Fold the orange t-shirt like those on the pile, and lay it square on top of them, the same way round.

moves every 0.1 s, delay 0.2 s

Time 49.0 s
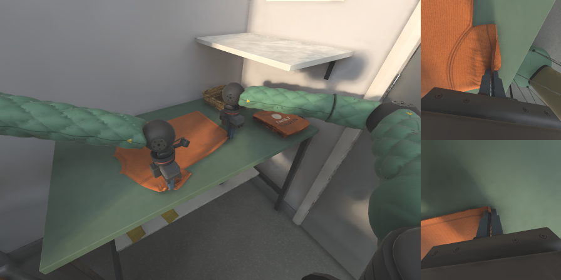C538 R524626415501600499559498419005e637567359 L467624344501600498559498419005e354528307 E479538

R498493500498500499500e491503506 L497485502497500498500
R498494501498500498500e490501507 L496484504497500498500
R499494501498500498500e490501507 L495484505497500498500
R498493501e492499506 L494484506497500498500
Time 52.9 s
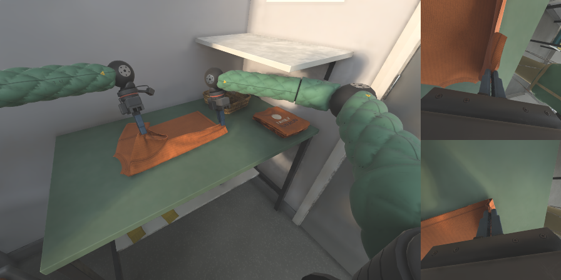C538 R516616427519595474555467423004e613560374 L438597384528588461552452429005e348534303 E479538

R496501502498500498500e483495507 L490510512497500498500
R497502502498500498500e483497507 L491513511497500498500
R497501503498500498500e483495507 L491511511497500497500
R497503502498500498500e483497507 L491514509497500497500
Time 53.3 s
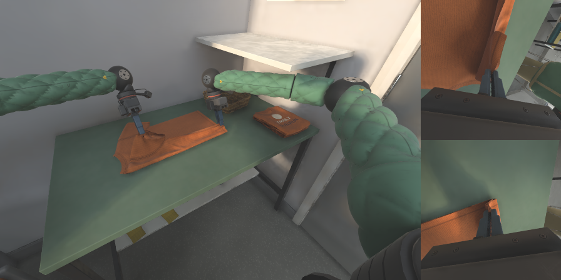C539 R514618429522593470554462425004e609556376 L434602390531584456550446432005e350539306 E479538

R497502502498500499500 L492513509497500498500
R498502502498500499500 L494514507497500498500
R498503501498500498500 L495515506497500498500
R498502501498500498500 L494513506497500498500
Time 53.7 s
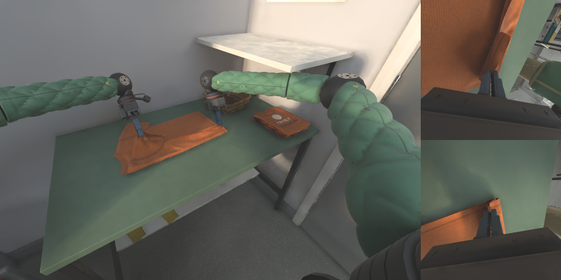C539 R513620431524591467553459426004e605553378 L430609395535580452547440435005e353545309 E479538

R498502501 L495513505498500498500
R498502501499500499500 L496511504498500498500
R499502500498500499500 L496511503498500498500
R499503500498500499500e483489506 L497511502498500499500e508512508
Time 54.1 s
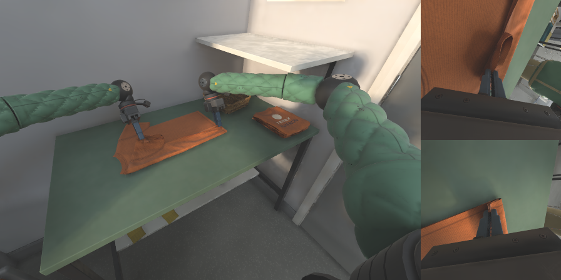C539 R513621432526590464552456427004e602554379 L428616398537577448545436438005e355551311 E479538

R499503500499500498500e482485506 L497510502498500499500e511514510
R498499500e484493505 L498508502498500498500
R499501499499500499500e486497504 L498508501
L499505500499500499500
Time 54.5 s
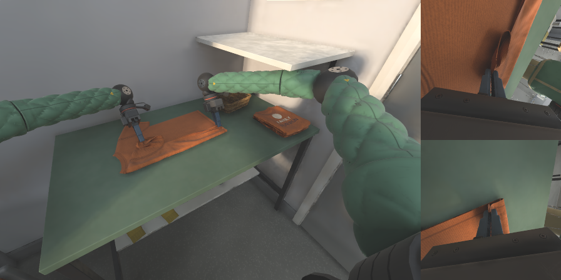C539 R512622432528588462551453428005e599549380 L427620399539574446544433440005e357554313 E479538

hold
hold
hold
hold
hold
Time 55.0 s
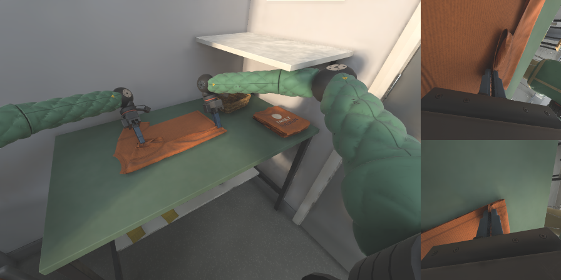C539 R512623432529587461551452429005e597548380 L427622400540573445543432441005e358556314 E479538

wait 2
Re492510503
Re495519502
Re496526502
Re495529502 Le508510506
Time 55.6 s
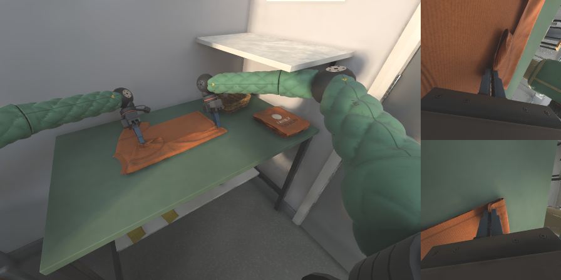C539 R512623432529588461551452429004e597549380 L427623400540573445543432441005e358557314 E479538

Re493529502
Re493528501
hold
hold
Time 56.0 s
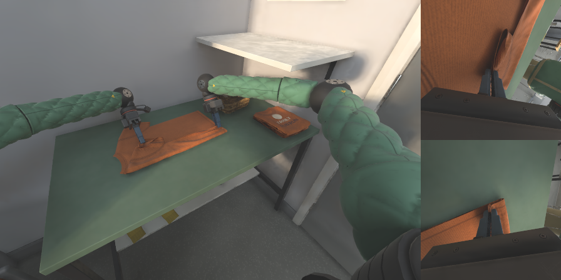C539 R512623432529588461551452429005e599559380 L427622400540573445543432441005e358557313 E479538

hold
hold
hold
R500497499505500504510e501497500 L500497498501500501512
R499497499510500507518e510491497 L501495497501500501522
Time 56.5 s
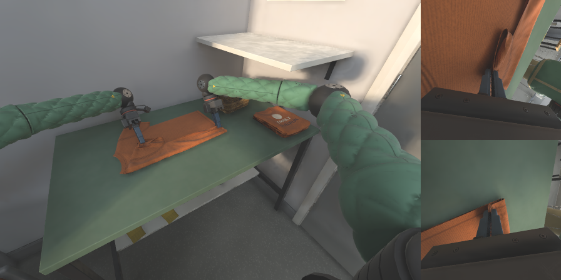C539 R512623432529588461551452429005e599562379 L427622400540573445543432441005e358557313 E479538

R500496500511500508500 L501493496502500502500
R499498500510500508516 L500495497504500503505
R498499501509500507500 L500497498505500503500
R498500501508500506500e507502497 L500499499505500503500
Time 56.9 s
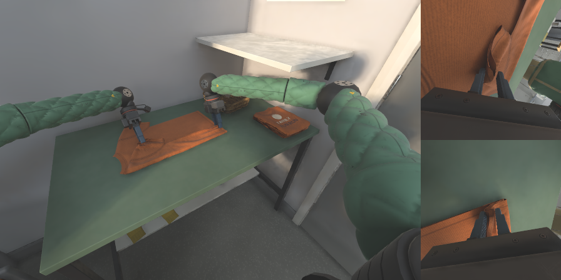C539 R512623433521593472555464424023e606559377 L427621399539575446544434440027e357555313 E479538

R497499502507500505500 L498499501507500505500
R496499504507500504500 L497499503510500507500
R494499506506500504500 L495500505512500509500
R493499508505500504500 L493501507514500510500e502489502
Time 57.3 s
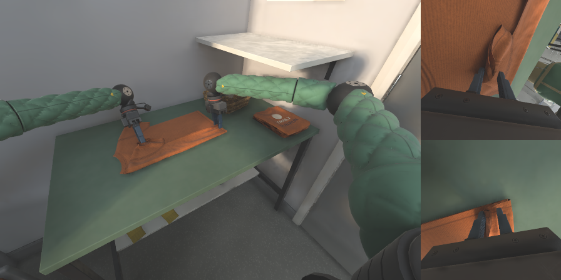C539 R511623434512598483557479421026e612558375 L427621399534581453548442434031e355552311 E479538

R492499510505500504500 L491501510514500510500e502488501
R492499510504500503500 L491501510513500509500e503490502
R492499509503500502500 L491501510511500507500
R491499509503500502500 L491501511510500507500
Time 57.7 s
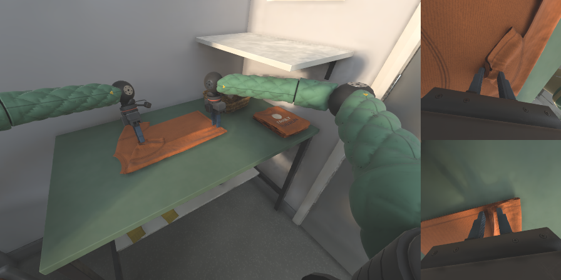C539 R508624438506599492558489420026e612559375 L424622403521593470555463425031e353545309 E479538

R491498510503500502500 L490501512508500506500
R492498510503500502500 L490500513508500506500
R492499511503501502500 L488500514508500505500
R491499511503500502500 L488500514506500504500
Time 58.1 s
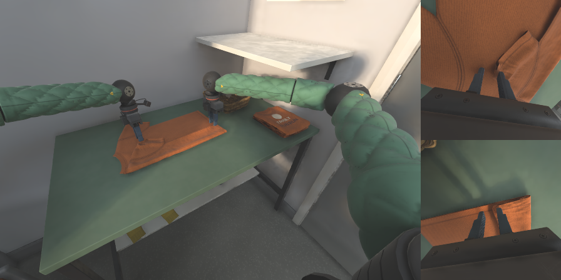C539 R505624442503600496559495419026e610560376 L420623408511598484558480421031e353541309 E479538

R489499512 L487500515505500504500
R490499511501500500500 L489500515505500503500
R494498506 L493499509503500502500
hold
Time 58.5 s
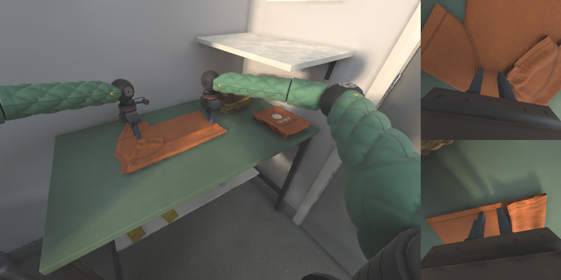C538 R501624448501600499559499419026e606560377 L415624415504600493559492419031e354540309 E479538

hold
hold
R499498499
Re492511502 L499499499
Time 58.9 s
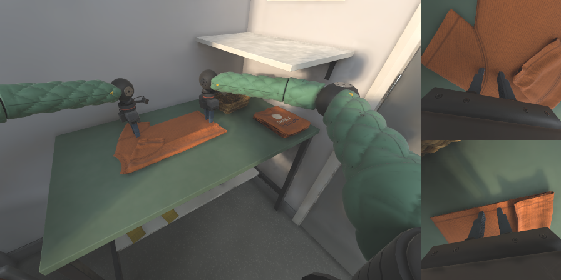C539 R500624450501600500559499419026e604560378 L414624418503600496559495419031e355540310 E479538

Re491521502
Re492523501
Re491523501
Re490523501
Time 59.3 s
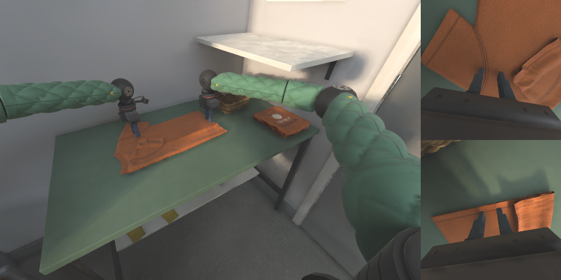C539 R499624450501600500559499419026e604564378 L414624418503600496559495419031e355540310 E479538

hold
hold
hold
R497497503500500500503 L496497503
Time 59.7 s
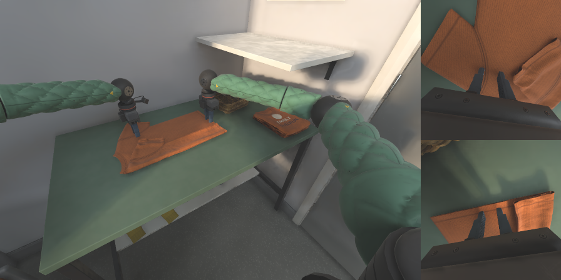C539 R499624450501600499559499419026e603571377 L414624418503600496559495419031e355540310 E479538

R494496507500500500505 L493495507501500500503
R492496510 L491494510502500501500
R490496512501500500504 L490494513502500501500
R488495513 L489494515502500501500
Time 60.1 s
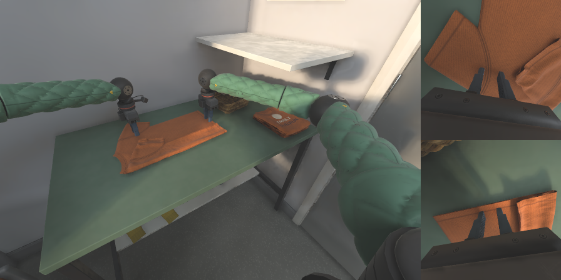C539 R498624452501600499559499419030e601570378 L412623419503600496559495419034e355540310 E479538

R488495514 L488494515502500502503
R488496516 L487495516e515505512
R488498516500500500504 L486496516
R487499516 L486498517501500500500
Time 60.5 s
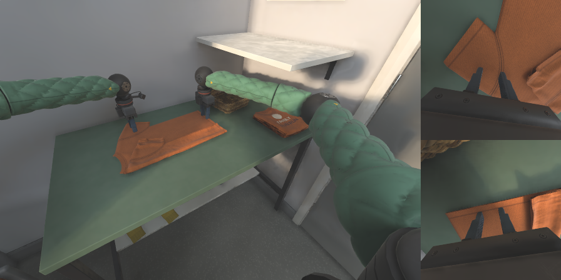C539 R493622458501600500559500419034e594570380 L408621426500600499559499419037e357540312 E479538

R487499516 L488500516
R488499514 L488501514
R489500513 L489501513501500500503
R490500512 L491502511
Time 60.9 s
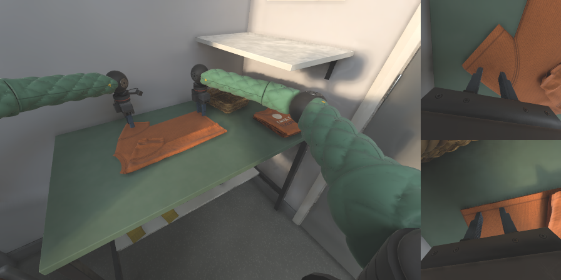C539 R488622465501600499559499419038e585569383 L402621434500600499559499419037e362541315 E479538

R491500510501500500503 L492502510500500501504
R493500508 L493502508
R495500506 L495502506
R497499502 L497501502
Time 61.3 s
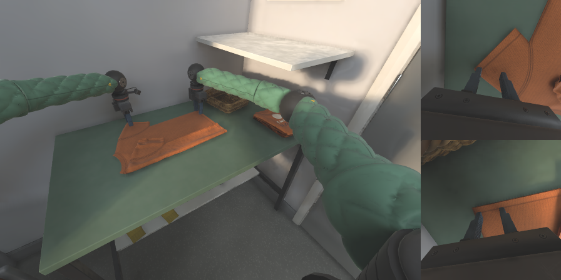C539 R484623471501600500559499419038e577569384 L398622440500600500559500419041e365543318 E479538

hold
hold
hold
hold
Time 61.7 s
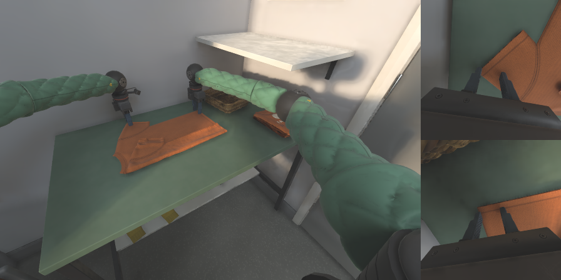C539 R483624473501600500559500419041e575569384 L397623441500600499559500419041e367544319 E479538

hold
R499499499 L499500499
R499500499 L499501498
R499501499 L500502498
R500502499 L500502498
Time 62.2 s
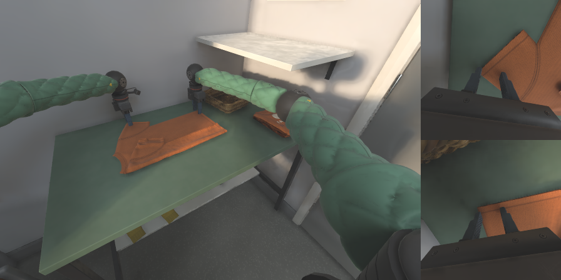C539 R483624473501600500559500419041e574569384 L396624442500600500559500419041e367544319 E479538

R500502499 L500503498
R500501499500500500497 L499503498
R499501499 L499502498
R499501499500500500495 L500502498500500500495
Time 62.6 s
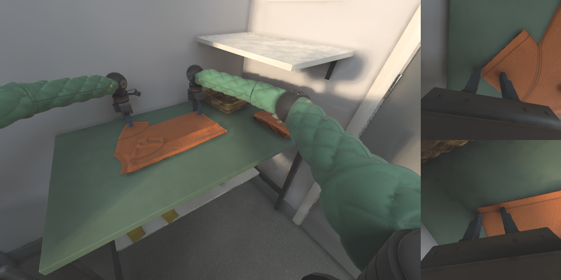C539 R483626473501600500559500419041e574570384 L396625441500600499559500419041e367545319 E479538

R500501498 L500502498
R501501498500500500495 L500502497500500500494
R501501498 L501502497
R501501497500500500496 L501502497500500500495
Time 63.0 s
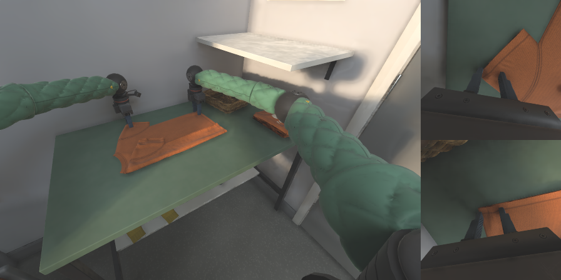C538 R482626473501600500559500419036e574570385 L396626441500600500559500419036e367546320 E479538

L501502496
R501501497500500500495 L501502496500500500496
R501501496 L502502496
R501501496500500500496 L502502497500500500495
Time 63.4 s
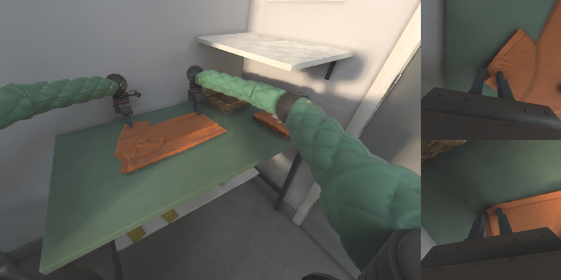C538 R483626473501600500559499419027e574570385 L397626441499600500559500419026e366546319 E479538

R501501497 L502502497
R501501497500500500495 L501502497500500499496
R501501496 L501502496
R501501496500500500494 L501502496500500500493
